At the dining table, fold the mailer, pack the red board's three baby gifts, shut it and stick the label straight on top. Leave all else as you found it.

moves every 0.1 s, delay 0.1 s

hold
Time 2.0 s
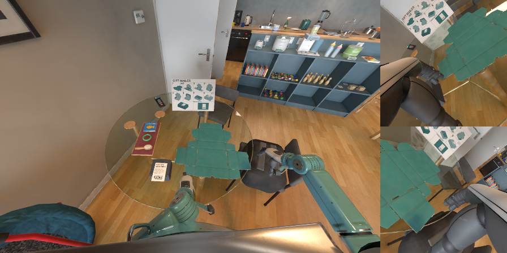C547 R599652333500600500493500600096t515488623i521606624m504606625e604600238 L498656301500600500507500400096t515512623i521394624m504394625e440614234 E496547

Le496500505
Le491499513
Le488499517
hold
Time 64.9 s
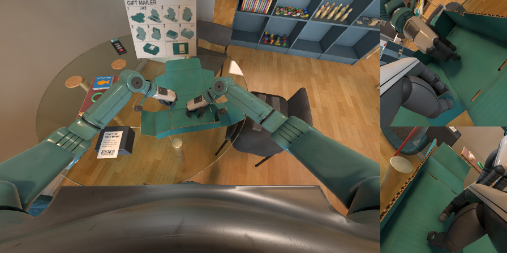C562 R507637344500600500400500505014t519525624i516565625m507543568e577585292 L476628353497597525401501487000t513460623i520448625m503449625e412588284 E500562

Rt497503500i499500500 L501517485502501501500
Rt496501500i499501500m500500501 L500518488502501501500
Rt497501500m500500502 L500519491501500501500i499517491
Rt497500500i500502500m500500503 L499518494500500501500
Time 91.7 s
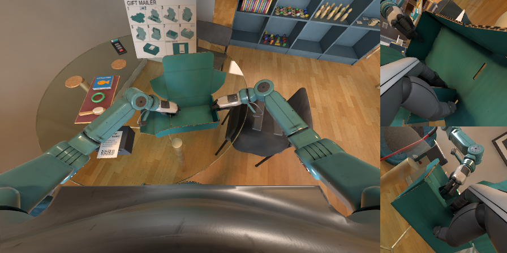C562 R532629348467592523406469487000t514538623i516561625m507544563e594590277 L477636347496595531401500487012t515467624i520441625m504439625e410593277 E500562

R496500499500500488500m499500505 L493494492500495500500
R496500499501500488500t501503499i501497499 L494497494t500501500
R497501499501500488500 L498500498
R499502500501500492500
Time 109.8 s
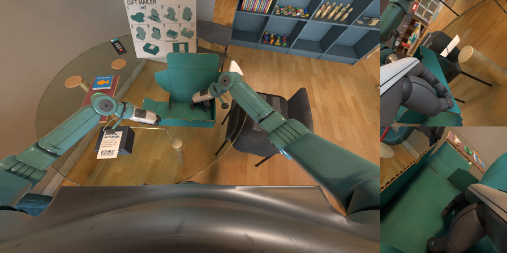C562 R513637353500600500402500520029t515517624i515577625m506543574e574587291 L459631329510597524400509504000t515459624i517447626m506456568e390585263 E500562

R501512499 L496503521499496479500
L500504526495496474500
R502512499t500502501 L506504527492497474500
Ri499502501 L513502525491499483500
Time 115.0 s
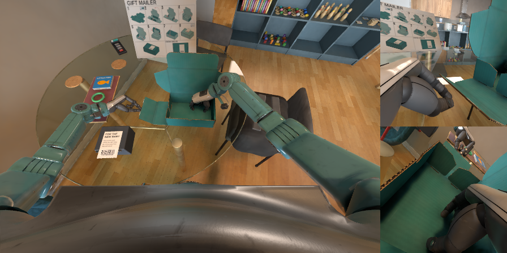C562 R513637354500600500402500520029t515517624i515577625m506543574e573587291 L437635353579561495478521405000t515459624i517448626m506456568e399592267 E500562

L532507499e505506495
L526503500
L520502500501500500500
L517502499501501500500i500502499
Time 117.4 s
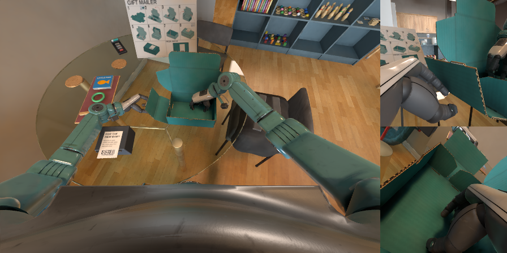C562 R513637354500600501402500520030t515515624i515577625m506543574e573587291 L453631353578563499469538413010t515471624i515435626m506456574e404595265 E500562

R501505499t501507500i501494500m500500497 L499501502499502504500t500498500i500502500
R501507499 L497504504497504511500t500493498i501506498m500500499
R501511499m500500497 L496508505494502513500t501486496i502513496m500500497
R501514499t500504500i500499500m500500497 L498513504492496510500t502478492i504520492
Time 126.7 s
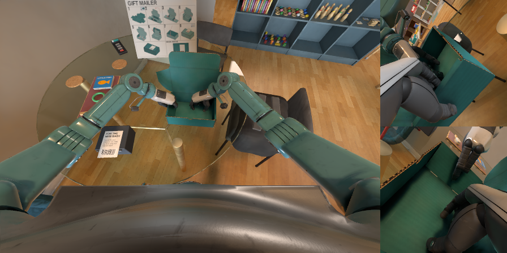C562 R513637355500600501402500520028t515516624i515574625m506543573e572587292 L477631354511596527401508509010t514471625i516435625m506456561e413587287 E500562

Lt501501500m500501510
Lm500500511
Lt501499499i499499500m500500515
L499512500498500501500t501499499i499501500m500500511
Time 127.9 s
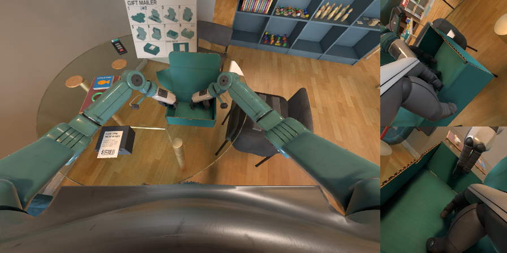C562 R513637355500600501402500520028t515516624i516574625m506543573e573587292 L477629354502596527400499509006t515469625i515439626m506456574e413585288 E500562

L498504501498500493500t503474489i504522490m500500497
L497504501498500491500t503472489i504521491
L497503501498500490500t504471488i503515493m500500497
L496503501499500492500i502512495m500500497
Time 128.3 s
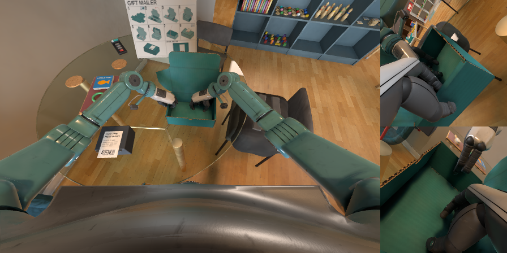C562 R513637355500600501402500520028t516516624i516574625m506543573e572587292 L477629354510596526401508510001t515467624i517449622m506453573e412586286 E500562

L497504501499500495500m500500497
L499506501499500500500i502514493m500500497
L501508501500500504500t504474489i503516492m500500498
L502511501500500506500t504475489m500500498
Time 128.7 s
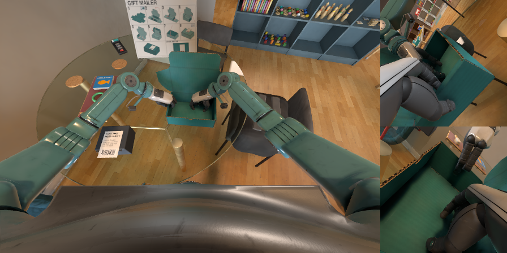C562 R513637355500600501402500520028t515516624i516574625m506543573e573587292 L476629354513596526401510510000t515464623i516446623m506452568e412587286 E500562

L502514501499500506500m500501498
L501516501499500504500
L500518501t503476490i503518491
L500518500m500502499
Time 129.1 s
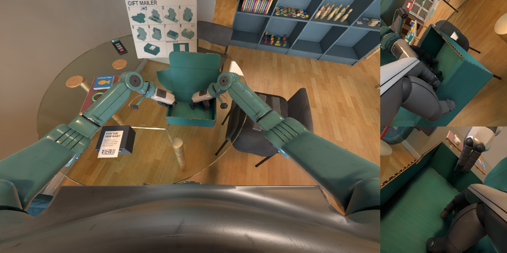C562 R513637355500600501402500520028t515516624i515574625m506543573e572587293 L476630354506596527400504509000t515464623i517446623m506452566e413586288 E500562

L500518500
hold
Lm500502499
hold
Lt502482493i499512495
Lt501487496i499508497m500501499
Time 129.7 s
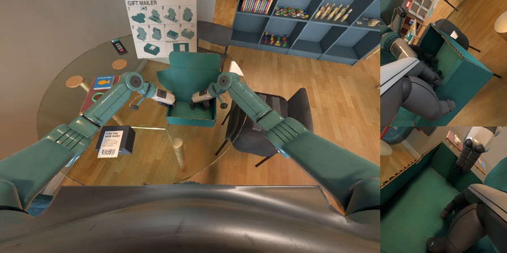C562 R513637355500600501402500520028t515516624i515574625m506543573e572587293 L476630355506596527400503509000t515465623i519447623m506454563e413586288 E500562

L500517500t501493498i500504499
L501517500t501499500i502501500m500500501
hold
Li501500500m500500502
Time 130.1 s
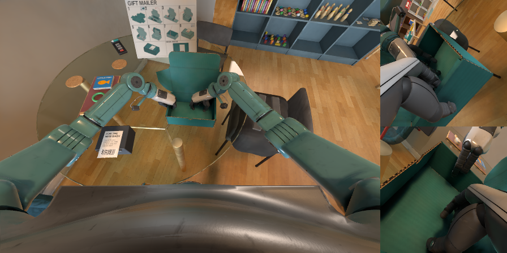C562 R513637355500600501402500520028t515516624i515574625m506543573e572587292 L477631354505596527400503509003t515469624i519447623m506454560e413586288 E500562

Lm500499503
hold
Lt500494499m500499504
Lt500498500i497493502m500503515
Lt500496499m500503511
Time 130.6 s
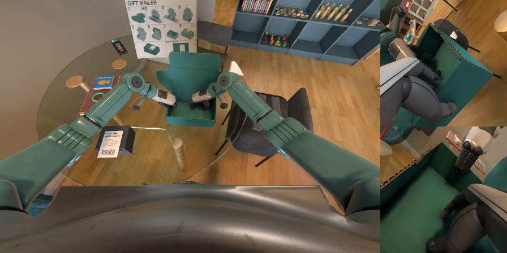C562 R513637355500600501402500520028t515516624i515574625m506543573e572587292 L477631354506596527400503509004t515469624i519445623m506455561e413586288 E500562

hold
L499516500t501498500i499497501
L499517500t501500500i499496501
Lt501501500
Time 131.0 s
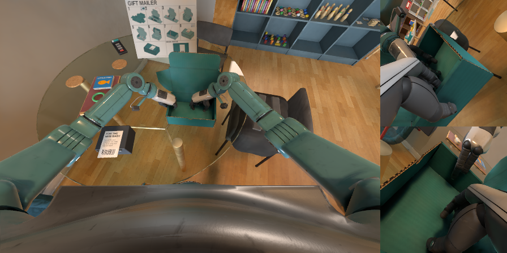C562 R513637355500600501402500520028t515516624i515574625m506543573e572587292 L477631354506596528400504509007t515470625i516439625m506457563e413587287 E500562

L499517500i499498500m500500510
Lm500500511
Lt500499500m500500513
Lm500499514
Lm500498515
Lm500498516
Lm500497517
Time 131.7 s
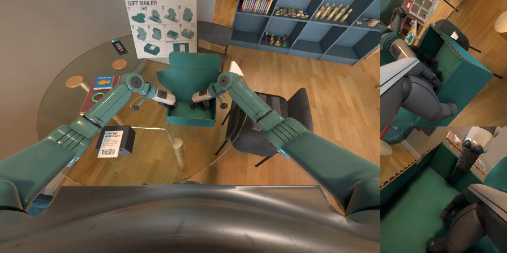C562 R513637355500600501402500520028t515516624i515574625m506543573e572587293 L477631355507596528401504509008t515470625i515437625m506458565e413587287 E500562

R504509499499501500500 L498512500t500503499i500496500m500497517
R507500499499503500500 L497501500497501500500t500504499m499496517
R508482500499503500500 L497490500498500499500m499496517
R505460501 L500481501m499494515
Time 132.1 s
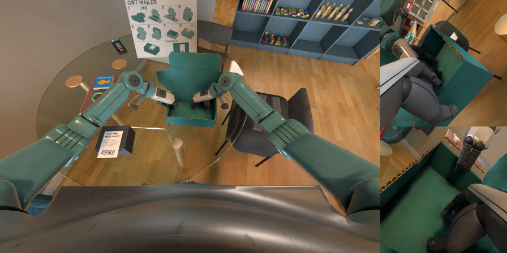C562 R515634354500600500403500523027t515518624i515576625m506543573e575587290 L476628353507596526401504509014t515474624i516433625m506456579e412586286 E500562

R501447501t501499500i500501500m500500501 L501471500499500499500t500500501m499496509
R500447500t501500500i500499500 L500465500t500501501m500500494
R512461494499503500500 L486472496498495499500t500500501m500503489e483489499
R532480486499509500500i500499500 L464484490496486499500m501503490
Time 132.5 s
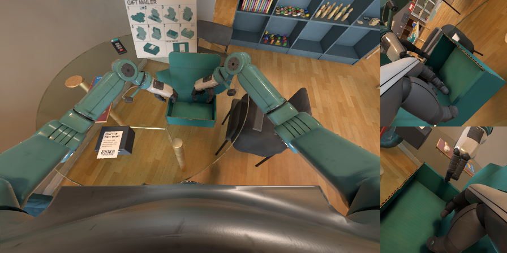C562 R517614353500600501403500525027t515517624i515576625m506543574e580582293 L474615353507597525400506506016t515475625i516433625m506454580e408582288 E500562

R546493479499512500500t500503500i500497500 L449493485495480499500m500503496
R549495478500513500500t500501500i500499500 L446496485495478498500m500501498
R548496478500513500500t500502500i500498500 L445497485495478498500
R548496479499513500500t499500500 L445497485495478498500m500500499
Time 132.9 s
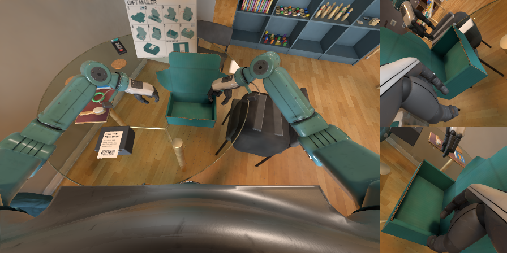C562 R536610344500600501410500543025t515519624i515574625m506543574e598584281 L452612346502598520403507475015t515474625i516433625m506456575e391579274 E500562

R549496478499513500500t500502500i500498500 L445496485495479498500i499499500
R549495478499513500500t500506499i500494499m500500498 L445496485495479499500i499500500
R548495478499513500500t500502500i500498500m499500500 L445496485495478499500t500501499i500499500
R548495479499513500500t500505499i500495499m500500499 L445496485495478498500t500499499i500501500
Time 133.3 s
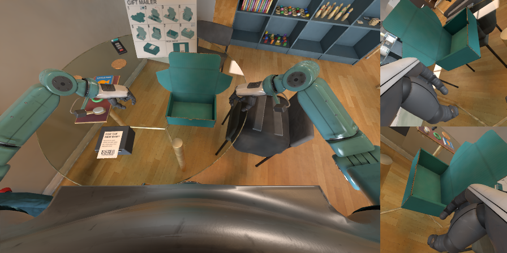C562 R557608335500600500420500559019t515523624i516570625m506543573e614581265 L428610340499599513416507446015t515474625i515432625m506457575e377571258 E500562

R548496479499513499500t500500501i500501500m500500501 L445496485495478498500t500501500i500499500
R549496478499513499500t500502500i500498500 L445496485494478499500t500501500
R544496480500512500500t500500501i500501501 L451497486495481499500
R536496484500510500500t500503500i500497500 L459497488496484499500i500499500e486449486
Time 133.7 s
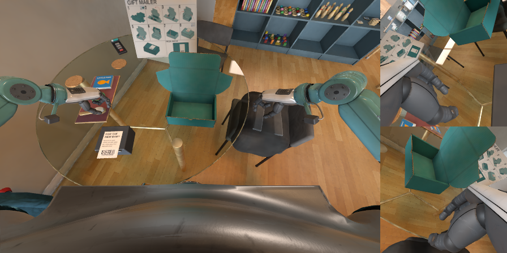C562 R577606326500600500432500574017t515524624i516569625m506543574e627570247 L406608333499600506437504422016t515475624i515432625m506457575e368555246 E500562

R531497487500508500500t500499500i500501500e511482473 L466498490497487499500e489427499
R528497488499507499500t499500500i499500500e506490476 L469498492497488499500i500499500e498418510
R527498488499507499500t500499500e503495477 L469497493497488500500e503439509
R521498490500506500500e500499481 L474498494498490500500
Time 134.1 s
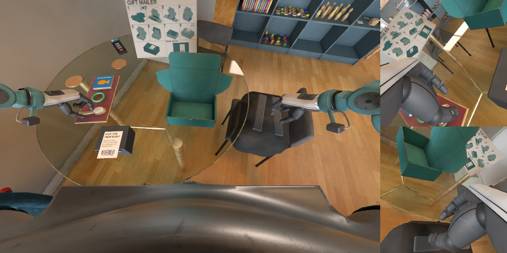C562 R589604320500600500441500581017t515524625i515569625m506543574e630565236 L392607330500600501453501412016t515475624i515431625m506457575e366526247 E500562

R511499495500503500500 L485498496499494500500
R503500498
L500501500
R500501500
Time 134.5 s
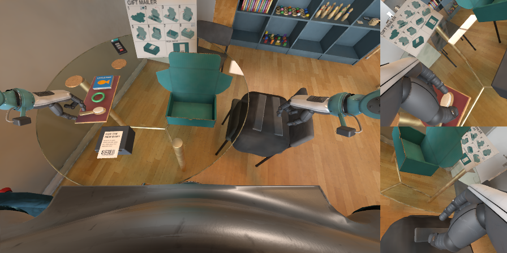C562 R592604319500600500443500582017t515524625i515569625m506543574e630565233 L388607329500600500458500409016t515475624i515431625m506457575e366523247 E500562

hold
hold
Lt500505501i500493500m500499502
Lt500522502i500478499m499492519
Lt498541495i500455490m498462538
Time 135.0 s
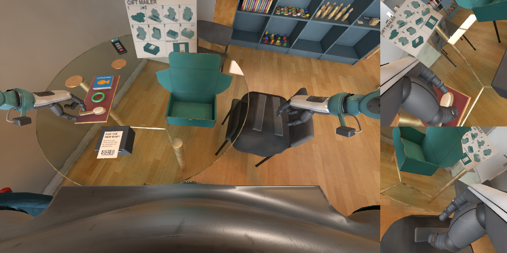C562 R592604319500600500443500582017t515524625i515569625m506543574e630565233 L388607329500600500458500409022t515478625i515426626m506456577e366523247 E500562

Lt499549485i505452484m497433534
Lt499537483i506468486m498425511
Lt500521486i505482490m501451495
Lt502509492m501478493
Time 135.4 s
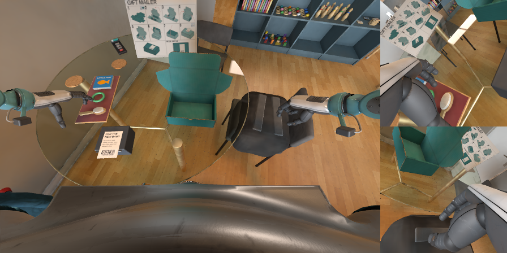C562 R592604319500600500443500582017t515524625i515569625m506543574e630565233 L388607329500600500457500409096t514531612i520376611m503382614e366523247 E500562

Li501496497m501493496
hold
Rt500496501i500507500m500501503
Rt499478501i500522499m499508519
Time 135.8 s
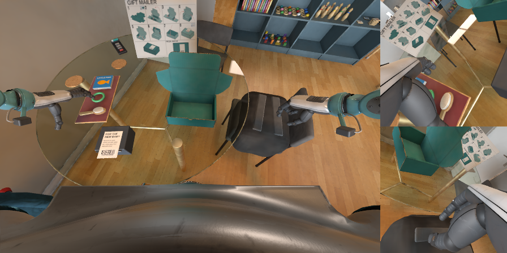C562 R592604319500600500443500582017t515524625i515569625m506543574e630565233 L388607329500600500457500409096t515536607i521370607m504370608e366523247 E500562

Rt499459495i500545490m497538538
Rt500450484i506550483m497565534
Rt499463483m497570513
Rt499479486i505517490m502545498
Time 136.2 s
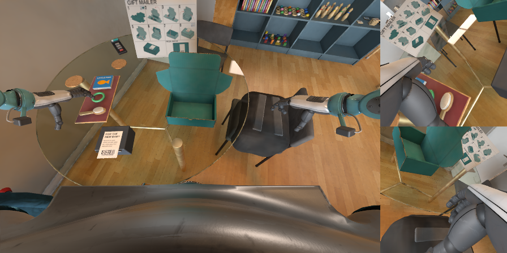C562 R592604319500600500443500582096t515477617i518620614m503593616e630565233 L388607329500600500457500409096t516536607i522370607m504370608e366523247 E500562

Rt501492493m502521495
Rt501497496i501502498m502511495
hold
B499502494
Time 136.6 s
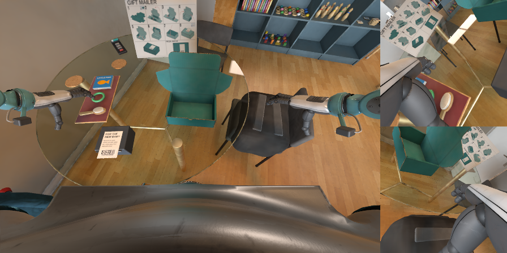C562 R592604319500600500443500582096t515464607i521629607m504628610e630565233 L388607329500600500457500409096t516536607i522370607m504370608e366523247 E500562

B498506482
B496511468
B494515455
B492519444
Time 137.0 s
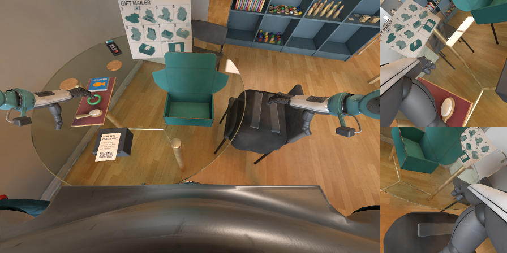C562 R592604319500600500443500582096t515464606i521629607m504630608e629565230 L388607329500600500457500409096t516536607i522370607m504370608e366523249 E500562

B492522436
B491524431
B491525429
B491524429
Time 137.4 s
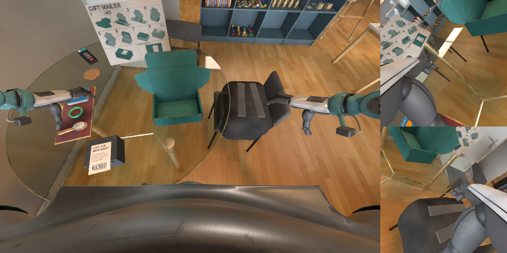C562 R592604319500600500443500582096t515464606i521629607m504630608e629565229 L388607329500600500457500410096t516536607i522370607m504370608e366523250 E500562

B492522433
B493520440
B494517450
B495513462
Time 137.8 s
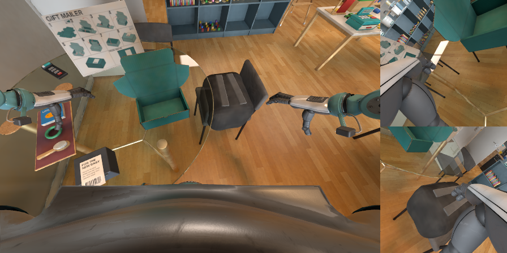C562 R592604319500600500443500582096t515464606i521629607m504630608e629565230 L388607329500600500457500409096t516536607i522370607m504370608e366523249 E500562

B497508475
B499503489
hold
hold
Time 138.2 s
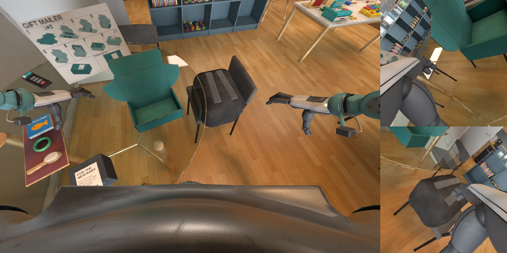C562 R592604319500600500443500582096t515464606i521629607m504630608e630565233 L388607329500600500457500409096t516536607i522370607m504370608e366523247 E500562

hold
hold
Rt500502502i500498502m500498502 L476503501500489500500t500498502i500503503m500502503
Rt500508508i500492507m500493507 L451505501500478500500t500492507i500509507m500508507
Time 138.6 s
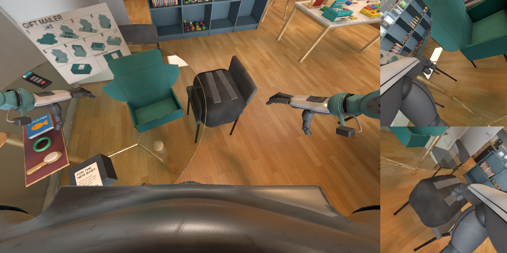C562 R592604319500600500443500582096t515464606i521629607m504630608e630565233 L388607329500600500459500409096t516536607i522370607m504370608e366522247 E500562

Rt500512510i500488510m500489510 L439505501501473500500t500488509i500513510m500512510
Rt500511508i500487509m500488509 L439506501501473500500t500489508i500513509m500513509e502493505
Rt500508505i500487509m500487509 L440506501500473500500t500492505i500508505m500508505e502495508
Rt500505503i500488508m500487508 L440506501500473501500i500505503m500505503
